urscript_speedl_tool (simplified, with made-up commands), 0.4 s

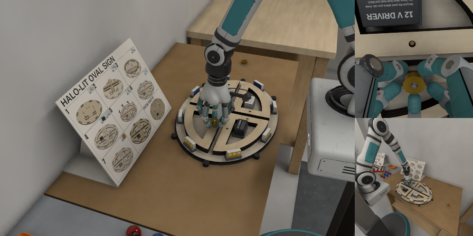R 120 731 959, 0 100 0, -98 0 -22, 35, tips 0 -26 147, 22 -10 146, 15 21 147, -14 21 146, -24 -8 146. Base. Camera 786, 0 60 80, 100 1 0

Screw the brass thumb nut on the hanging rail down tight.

speedl(in_tool([0.003, -0.002, -0.002, 0.00, 0.00, -1.99]), a=5)
rq_move(198)
set_thumb([0.000, 0.000, 0.000])
set_index([0.000, 0.000, 0.000])
set_middle([0.000, 0.000, 0.000])
set_ring([0.000, 0.000, 0.000])
set_little([0.000, 0.000, 0.000])
set_base([-0.001, 0.000, -0.001])
